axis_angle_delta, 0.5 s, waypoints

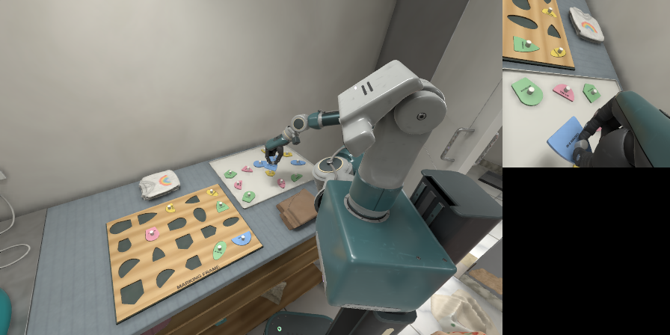R 211 -536 139, -2 -1 -100, 100 -8 -2, 2, tips 15 34 124, 16 58 125, 7 45 65, -10 42 57, -22 41 52. Base. Camera 246 315 735, 6 -80 -60, -100 -9 2

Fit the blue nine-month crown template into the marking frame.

position: 18.1 9.5 1.9; rotation: -0.06 -0.06 -1.00 9.6; gripper: 0.0; thumb: 0.1 0.6 -0.2; index: 0.1 -0.6 -0.2; middle: 0.0 0.0 0.0; ring: 0.0 0.0 0.0; little: 0.0 0.0 0.0
base: 0.0 0.0 0.0
